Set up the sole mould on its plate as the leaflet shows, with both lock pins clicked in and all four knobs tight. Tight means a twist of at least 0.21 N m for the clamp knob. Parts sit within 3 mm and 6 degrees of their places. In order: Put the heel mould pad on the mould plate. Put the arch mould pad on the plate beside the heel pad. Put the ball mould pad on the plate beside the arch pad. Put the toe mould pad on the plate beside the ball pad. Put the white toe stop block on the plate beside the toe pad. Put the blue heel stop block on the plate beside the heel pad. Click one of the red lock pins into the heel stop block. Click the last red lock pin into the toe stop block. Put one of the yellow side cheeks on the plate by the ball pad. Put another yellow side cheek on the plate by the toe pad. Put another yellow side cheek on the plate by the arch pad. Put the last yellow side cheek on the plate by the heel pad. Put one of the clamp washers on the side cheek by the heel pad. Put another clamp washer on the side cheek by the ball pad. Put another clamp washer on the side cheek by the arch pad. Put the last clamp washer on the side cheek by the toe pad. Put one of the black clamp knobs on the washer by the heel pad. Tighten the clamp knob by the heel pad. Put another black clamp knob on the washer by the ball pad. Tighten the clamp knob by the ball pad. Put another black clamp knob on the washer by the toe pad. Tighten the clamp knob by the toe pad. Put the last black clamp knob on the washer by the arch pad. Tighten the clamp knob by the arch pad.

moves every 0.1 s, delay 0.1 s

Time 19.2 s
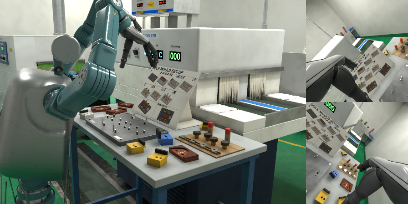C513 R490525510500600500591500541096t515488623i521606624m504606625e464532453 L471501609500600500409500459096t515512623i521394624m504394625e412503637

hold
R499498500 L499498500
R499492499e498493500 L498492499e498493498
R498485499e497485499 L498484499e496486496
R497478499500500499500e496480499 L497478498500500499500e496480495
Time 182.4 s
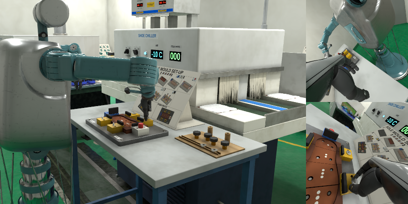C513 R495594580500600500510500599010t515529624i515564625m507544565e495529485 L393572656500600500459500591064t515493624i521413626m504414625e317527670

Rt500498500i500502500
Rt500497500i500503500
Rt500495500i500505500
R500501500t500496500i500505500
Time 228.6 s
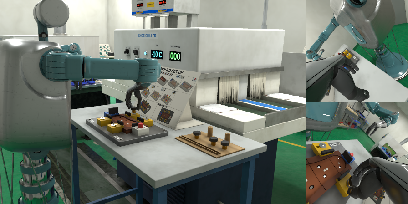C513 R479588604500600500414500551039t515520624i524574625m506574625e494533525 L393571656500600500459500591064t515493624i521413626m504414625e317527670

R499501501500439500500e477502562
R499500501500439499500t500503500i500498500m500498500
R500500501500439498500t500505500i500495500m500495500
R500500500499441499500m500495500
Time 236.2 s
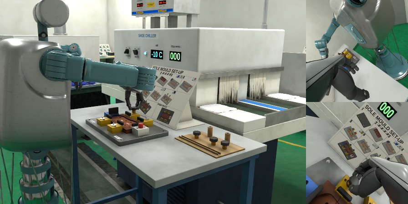C513 R478589605499600501591500542025t514526624i524567625m506567625e492542530 L393572656500600500459500591064t515493624i521413626m504414625e317527670

R499500500499518499500t501499500i499503500m500502500
Rt501498500i500503500m500502500
Rt501496500i500505500m500505500
Rt501495500
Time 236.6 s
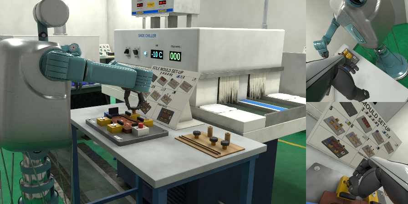C513 R478589605500600500596500527031t515524624i524570625m506570625e490543534 L393572656500600500459500591064t515493624i521413626m504414625e317527670

Ri500503500
R500500499500493500500m500502500
R500500500500470501500t500499500
R501500500500449501500e516487455
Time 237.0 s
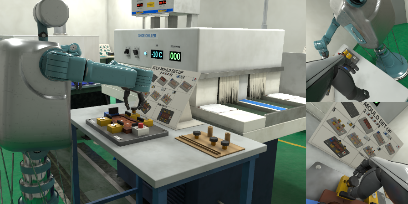C513 R478589605500600500590500544038t515520624i524573625m506573625e492542530 L393572656500600500459500591064t515493624i521413626m504414625e317527670

R501500499500440500500
R500500499500441500500
R500499500501446500500e506486467
R501499500501451501500
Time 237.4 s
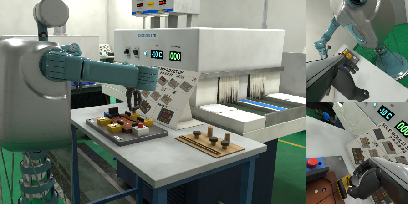C513 R478589604501600499528501596038t515520624i524573625m506574625e497536513 L393572656500600500459500591064t515493624i521413626m504414625e317527670

R501499500501455501500
R501499501501457501500
R501499501501458501500
R501500501500456501500e498506517
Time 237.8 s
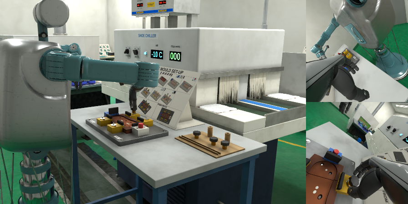C513 R478589604500600500465500594038t515520624i524573625m506574625e497535512 L393572656500600500459500591064t515493624i521413626m504414625e317527670

R501500501500453500500
R500500501500450500500
R499500500500445500500e488504547
R499500501500441500500
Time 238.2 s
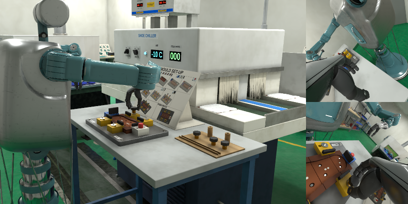C513 R479589604500600500412500547038t515520624i524573625m506574625e494538527 L393571656500600500459500591064t515493624i521413626m504414625e317527670

R499500501500439500500
R499501501500439499500t500503500i500497500m500498500
R500500500500438499500t500504500i500495500m500492500e466488558
R500499500499443498500t500504500m500491500
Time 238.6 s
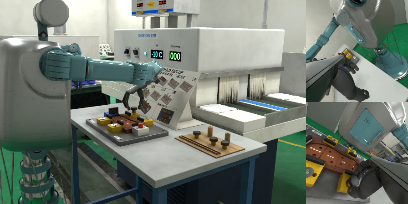C513 R478589605499600501408499461034t515522624i524571625m506572625e481536551 L393572656500600500459500591064t515493624i521413626m504414625e317527670

R500499500499463498500t500504500i500495500m500496500
R500499500499483498500t500503500i500495500m500497500
R502500499499497499500t500503500
R501500500500509499500t500504499i500499499
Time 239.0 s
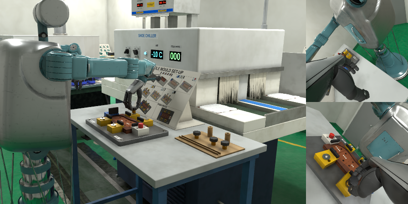C513 R478588605499600500426499432026t515525624i524567626m506566625e475534558 L393571656500600500459500591064t515493624i521413626m504414625e317527670

R501501500500531499500t501511497i499496498m500495498
R502501499500550499500t502518495i498492497m500491496e530506460
R502501499500560500500
R501500499500562500500i499490498m500491497e533507439
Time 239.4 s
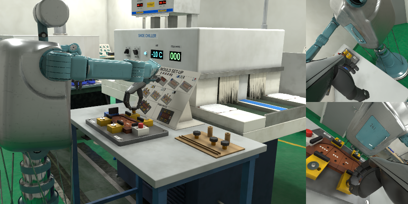C513 R478589605501600500401501487023t514528623i524567625m506565625e486537544 L393572656500600500459500591064t515493624i521413626m504414625e317527670

R501500499500562501500t503516496
R501500498500561501500e521499439
R500500498501557501500
R500500498501552500500e509485458
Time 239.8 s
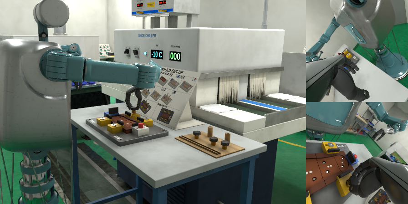C513 R478589605501600499426501568023t514528624i524566625m507565625e495537521 L393572656500600500459500591064t515493624i521413626m504414625e317527670

R500500499501547501500
R500500499501543501500t504516495m499490496
R499500498501540500500
R498501498500541500500e500507493
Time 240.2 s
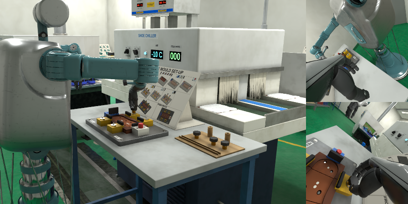C513 R478589605500600500482500598023t514528624i524566625m506565625e497530511 L393572656500600500459500591064t515493624i521413626m504414625e317527670

R498501499500544500500e497532501
R499500499500548500500e496534510
R499501500500553500500
R498501500500558500500t504513497i498492498m500492498
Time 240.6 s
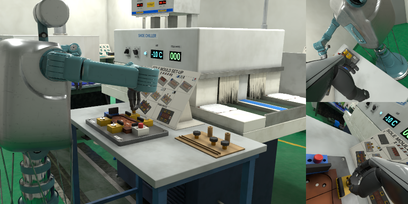C513 R478589604499600499548501588023t515528624i524566625m506565625e496541515 L393572656500600500459500591064t515493624i521413626m504414625e317527670

R498500500500561499500t501505499i499497499m500497499
R498500501500559499500t499500500i500501500m500501500e484507552
R498500501500539499500t499499500i500501500m500502500
R499500500500516499500t500499500i500502500m500502500
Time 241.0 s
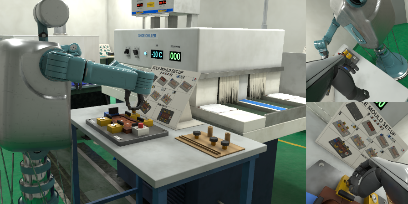C513 R478589605499600500595501530026t513526624i524568625m506567625e490544533 L393572656500600500459500591064t515493624i521413626m504414625e317527670

Rt501498500i500503500m500502500
Rt501495500i500506500m500505500
Rt501494500m500506500
Rt501496500
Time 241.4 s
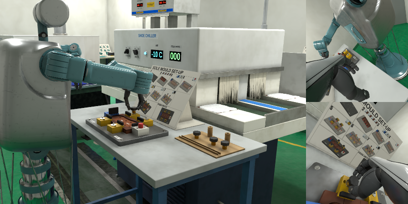C513 R478589604500600500596500527035t514522624i524573625m506572625e490544534 L393572656500600500459500591064t515493624i521413626m504414625e317527670

hold
R500500500500493500500e503495495
R500500500500471500500
R501500500500450500500
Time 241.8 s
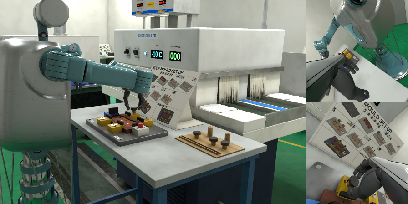C513 R478589605500600500590500544038t515520624i524574625m506574625e492543530 L393572656500600500459500591064t515493624i521413626m504414625e317527670

R501500499500440500500e514488450
R501500499500440500500
R500499500501445500500e506481469
R500500500501449501500e505467482
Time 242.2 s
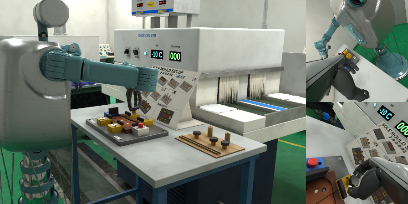C513 R478589604501600499527501596038t515520624i524574625m506574625e496537513 L393572656500600500459500591064t515493624i521413626m504414625e317527670

R501499500501454501500e503469494
R502498501501459501500
R502499501501461501500
R501500501500459501500e498510515
